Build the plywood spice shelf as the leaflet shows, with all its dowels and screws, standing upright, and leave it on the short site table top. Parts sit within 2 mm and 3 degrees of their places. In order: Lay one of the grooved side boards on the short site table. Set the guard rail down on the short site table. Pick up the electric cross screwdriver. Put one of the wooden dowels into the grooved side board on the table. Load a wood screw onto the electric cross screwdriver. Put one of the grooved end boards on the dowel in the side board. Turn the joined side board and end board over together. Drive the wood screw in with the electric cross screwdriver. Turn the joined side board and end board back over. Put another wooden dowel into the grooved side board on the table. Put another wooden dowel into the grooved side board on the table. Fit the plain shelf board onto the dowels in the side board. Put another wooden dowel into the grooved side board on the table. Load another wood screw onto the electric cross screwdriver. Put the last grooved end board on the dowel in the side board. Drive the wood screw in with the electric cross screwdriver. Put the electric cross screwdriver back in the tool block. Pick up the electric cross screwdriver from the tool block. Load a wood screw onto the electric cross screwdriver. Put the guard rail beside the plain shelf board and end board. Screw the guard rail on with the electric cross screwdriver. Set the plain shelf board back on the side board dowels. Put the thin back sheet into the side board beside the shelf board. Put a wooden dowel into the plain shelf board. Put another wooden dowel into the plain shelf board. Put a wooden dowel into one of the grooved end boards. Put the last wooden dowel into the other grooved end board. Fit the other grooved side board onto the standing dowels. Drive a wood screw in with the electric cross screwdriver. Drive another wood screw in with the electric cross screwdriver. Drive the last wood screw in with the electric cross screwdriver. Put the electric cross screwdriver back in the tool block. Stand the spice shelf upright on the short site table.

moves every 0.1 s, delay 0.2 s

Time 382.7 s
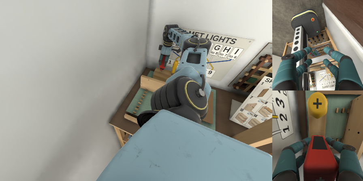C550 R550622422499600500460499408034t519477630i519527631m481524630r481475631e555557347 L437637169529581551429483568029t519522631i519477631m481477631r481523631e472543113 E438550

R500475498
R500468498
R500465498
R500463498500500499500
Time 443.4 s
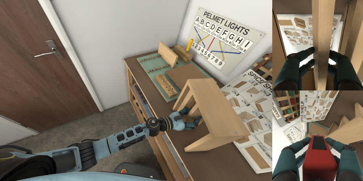C552 R609547297508578562428548449033t520477630i519527630m481524630r481475631e625559215 L573626309597500523477500597011t518515630i519488630m481488629r481515630e450616264 E508552

Lt500463473
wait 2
L498496499
L498491499
L499475499
L499458499500500499500
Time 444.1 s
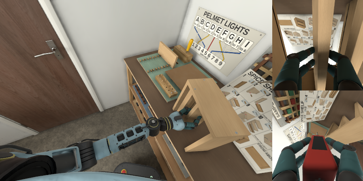C552 R609547297508578562428548449033t520477630i519527630m481524630r481475631e625559215 L573626309597500523477500597011t518515630i519488630m481488629r481515630e450616265 E508552

L499453498497502498500i500549449m500547453
L496460499492503498500
L497473499486505499500
L499481499480506499500
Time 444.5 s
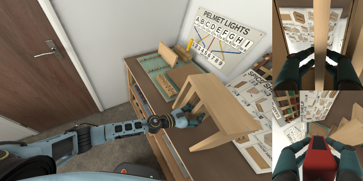C552 R609547297508578562428548449033t520477630i519527630m481524630r481475631e625559214 L573616309597501524476501597010t518514629i519487631m481487630r481514630e444609281 E508552

L499489499473508500500
L499491499468509500500
L498492500465509501500
L498494500464509501500
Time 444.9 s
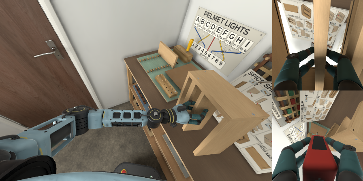C552 R609546297508578562428548450033t520477630i519527630m481524630r481475631e625559214 L572610309598505517482523596010t518514629i519487631m481487630r481514630e442599293 E508552

L498495501464508502500
L498496501465508503500
L498496500465507505500
L498497500464507505500
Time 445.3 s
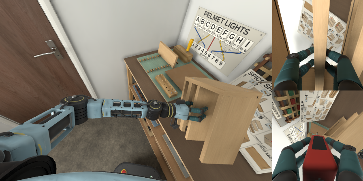C552 R609547297508578562428548449033t520477630i519527630m481524630r481475631e625559214 L573610309599511505490557581010t518514629i519487631m481487630r481514630e442591300 E508552

L498498500464506506500
L499499500464505506500
L499500501465503507500e513486506
L499501500465502508500
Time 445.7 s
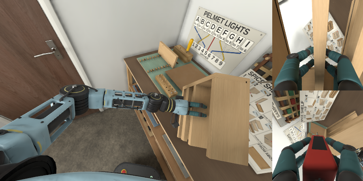C552 R609547297508578562428548449033t520477630i519527630m481524630r481475631e625559214 L573610309598516488491589545010t518514629i519487631m481488630r481514630e445582305 E508552

L498502500464501508500
L498501500464500508500
L498500499464499507500
L498498499465498507500
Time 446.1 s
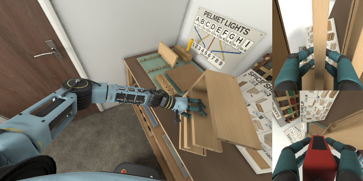C552 R609547297508578562428548449033t520477630i519527630m481524630r481475631e625559214 L573612309596518477482598503010t518514629i519487631m481488630r481514630e448577307 E508552

L498498499464497507500
L498497499464496507500
L498498499464495506500
L498497499464494505500
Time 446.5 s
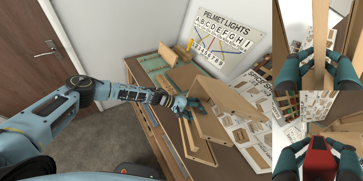C552 R609547297508578562428548449033t520477630i519527630m481524630r481475631e625559214 L573613309595516472474588460010t518514629i519487631m481488630r481514630e451575308 E508552

L498498498465493504500
L498499498464493504500
L498501498464492503500
L498504498464492502500
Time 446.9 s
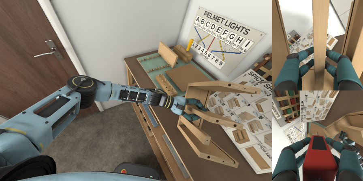C552 R609547297508578562428548449033t520477630i519527630m481524630r481475631e625559214 L573613310595511472472564429010t518514629i519487631m481488630r481514630e452575307 E508552

L498515498468493501500
L498528497473494500500
L498534497479495500500
L498531497485496499500
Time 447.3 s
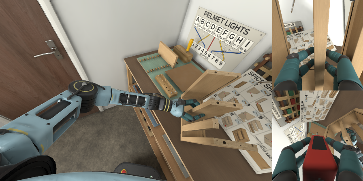C552 R609547297508578562428548449033t520477630i519527630m481524630r481475631e625559214 L573616310598503479478522405010t518514629i519487631m481487630r481514630e452580305 E508552

L498519498491497499500
hold
hold
hold
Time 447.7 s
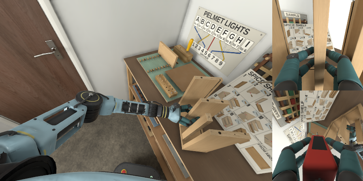C552 R609547297508578562428548449033t520477630i519527630m481524630r481475631e625559214 L573627310599499483483501401010t518514629i519487631m481487630r481514630e455588300 E508552

hold
hold
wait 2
L498497497500495500500
L499499496499491500500
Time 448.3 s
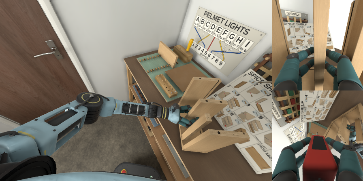C552 R609547297508578562428548449033t520477630i519527630m481524630r481475631e625559214 L573628310599499484484500401010t518514629i519487631m481487630r481514630e455589300 E508552

L498502496499490500500
L498504497499492500500t501464474i500550449r500452453
L498505498
L499504498
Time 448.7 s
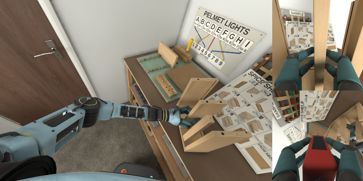C552 R609547297508578562428548449033t520477630i519527630m481524630r481475631e625559214 L573629309600500492492500400010t518514629i519487631m481487630r481514630e452592298 E508552

L499502498
L498501498
hold
L498501499
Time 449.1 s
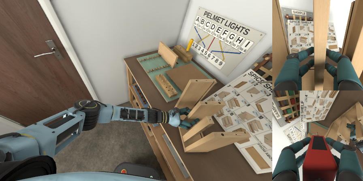C552 R609547297508578562428548449033t520477630i519527630m481524630r481475631e625559214 L573631309600500496496500400010t519514629i519487631m481487630r481514630e452595296 E508552

hold
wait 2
L498501499500506500500
L498502500500512500500t500471482i500544465m500541467r500458468
L498502500500512500500t500489496i500518492m500517493r500483493
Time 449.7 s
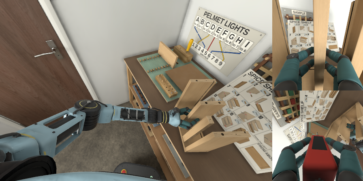C552 R609547297508578562428548449033t520477630i519527630m481524630r481475631e626559215 L573631310600500495495500400010t519514629i519487631m481487630r481514630e453595296 E508552

Lt500501500i500499500m500499500r500501500
Lt500502499i500497500m500496500r500502499
Lt500504499i500495500m500495500r500504499
hold
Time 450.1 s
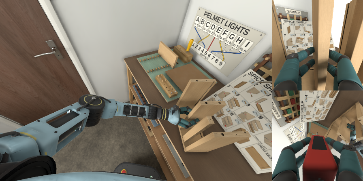C552 R609547297508578562428548449033t520477630i519527630m481524630r481475631e626559214 L573631310599500485485500401013t519516630i519486631m481486630r481516631e457590299 E508552

hold
Lt500500501i500496500m500498500r500502500
L498499499t500501501i500496500m500497501r500502501
L492499499t500502501m500497501r500502501
L484499499m500497501r500502501
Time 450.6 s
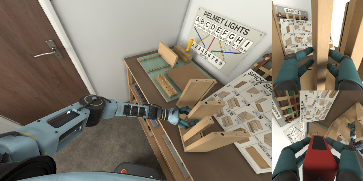C552 R609547297508578562428548449033t520477630i519527630m481524630r481475631e625559215 L573632310599500484484500401022t519519629i519481631m481482630r481519630e457590299 E508552

L472499499t500502501
L463499499r500501500e467495509
L457498499r500501500
L453496499
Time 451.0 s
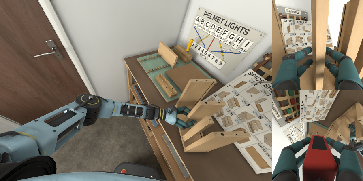C552 R609547297508578562428548449033t520477630i519527630m481524630r481475631e625559215 L570632310599500484484500401027t519521630i519478631m481479631r481521631e452590300 E508552

L448492498
L445487498t500506500i500494500m500494500r500506500
Rt498537478i501445457m501448459 L450486498t500518500i500482500m500482500r500518500
L460488498t500528500i500472500m500472500r500528500
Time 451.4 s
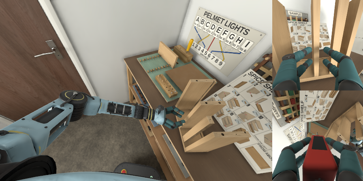C552 R609547297508578562428548449033t520477630i519527630m481524630r481475631e626559214 L554631309599500485485500401028t519522631i519478631m481478631r481522631e438588302 E508552

L476492499
L488496499
hold
Li500498500
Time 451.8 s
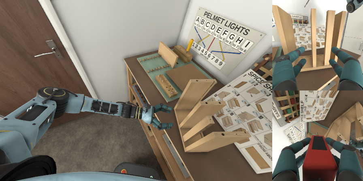C552 R610546297508578562428548449033t519477630i519527630m481524630r481475631e626559214 L540627309599500485485500401075t519546632i519456632m481456632r481544632e424583303 E508552

Lr500501500
hold
hold
hold
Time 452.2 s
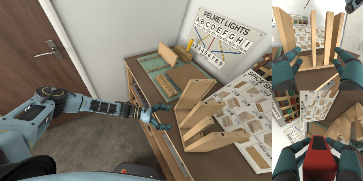C552 R610547297508578562428548449033t519477630i519527630m481524630r481475631e626559214 L539627309599500484484500401085t519551631i519449631m481450631r481551631e423583302 E508552

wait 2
L498500501500499500500
L495503511503496503500
L489508530508489508500e492493501
L480514555515482514500e486488501
L466520578520476522500e480484500
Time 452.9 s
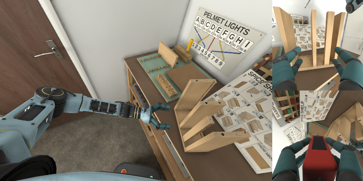C552 R610546297508578562428548449033t519477630i519527630m481524630r481475631e626559214 L538627310599501485485500401085t519551631i519450631m481450631r481551631e423583302 E508552

L446524597524472531500e473481498
L422523606525470540500e467477495
L397520605522470547500e463474492
L375513594517473552500e461473488
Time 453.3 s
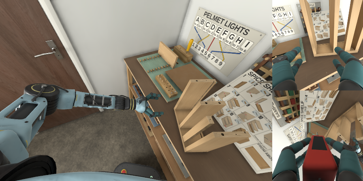C552 R609547297508578562428548449033t519477630i519527630m481524630r481475631e626559214 L528634335596524513508521402085t519551631i519450631m481450631r481551631e417578303 E508552

L359506572508479555500e461472485
L354497546498485554500e462474481
L359489518489491549500e465474479
L373482495482496542500e470476479
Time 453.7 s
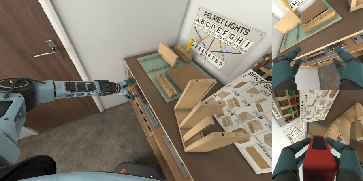C552 R610547297508578562428548449033t519477630i519527630m481524630r481475631e626559214 L489641368560564548516549415085t519551631i519450631m481450631r481551631e404569299 E508552

L392477478478501534500e474481478
L413475469477504525500
L435477467479505517500
L455480472483504511500
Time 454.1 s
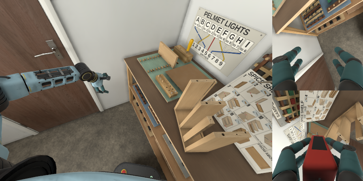C552 R610546297508578562428548449033t519477630i519527630m481524630r481475631e626559214 L443637371516591538498539408085t519551631i519450631m481449631r481551631e392560291 E508552

L473487481488503506500
L487493490
hold
hold
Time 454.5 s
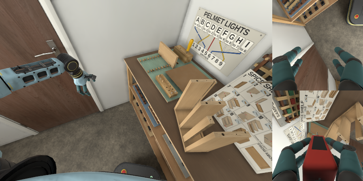C552 R610546297508578562428548449033t519477630i519527630m481524630r481475631e626559214 L426631361503598519489520403085t519551631i519450631m481449631r481551631e387557285 E508552

hold
hold
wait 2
L501499499
hold
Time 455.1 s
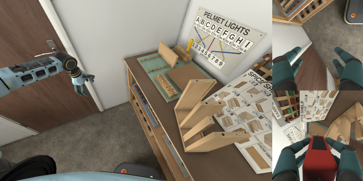C552 R610546297508578562428548449033t519477630i519527630m481524630r481475631e626559214 L423630360502599515488516402085t519551631i519450631m481449631r481551631e387556285 E508552

hold
hold
hold
B500501497
B502502491
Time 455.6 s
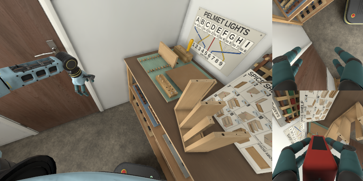C552 R610546297508578562428548449033t519477630i519527630m481524630r481475631e626559214 L424630360502599515488516402085t519551631i519450631m481449631r481551631e387556285 E508552

B504504481
R499499499 B506506471
B507507462
L499500499 B509509454
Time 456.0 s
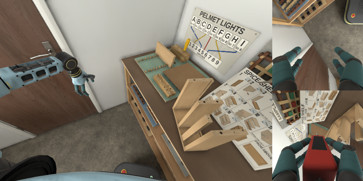C552 R610546297508578562428548450033t519477630i519527630m481524630r481475631e626559216 L424630360502599516488516402085t519551631i519450631m481449631r481551631e387557284 E508552

B511511445
B513512438
B514513432
B515514427
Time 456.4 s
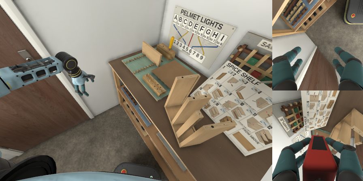C552 R610547297508578562428548449033t519477630i519527630m481524630r481475631e627559217 L424630360502599516488516402085t519551631i519450631m481449631r481551631e386557282 E508552

B516515422
B517515419
B517516417
B517516416
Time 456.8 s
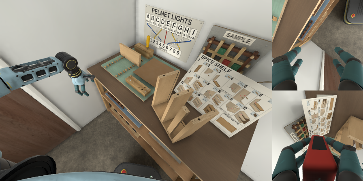C552 R610547297508578562428548449033t519477630i519527630m481524630r481475631e627559217 L424630360502599515488515402085t519551631i519450631m481449631r481551631e386556281 E508552

B517516417
B517515419
B516515421
B515514424
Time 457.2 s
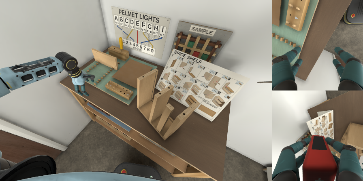C552 R610547297508578562428548449033t519477630i519527630m481524630r481475631e627559217 L424630360502599515488515402085t519551631i519450631m481449631r481551631e386556281 E508552

B514513430
B513512436
B512512443
B510510450
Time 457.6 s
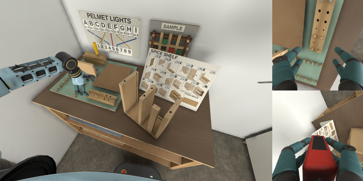C552 R610547297508578562428548449033t519477630i519527630m481524630r481475631e627559216 L424630359502599515488515402085t519551631i519450631m481449631r481551631e387556282 E508552

B508508458
B506506467
B504505477
B503503487
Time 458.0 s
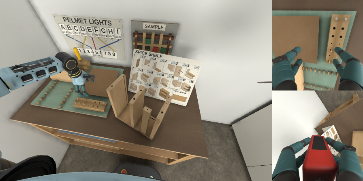C552 R610547297508578562428548449033t519477630i519527630m481524630r481475631e627559215 L424630359502599515488515402085t519551631i519450631m481449631r481551631e387556283 E508552

hold
hold
hold
hold
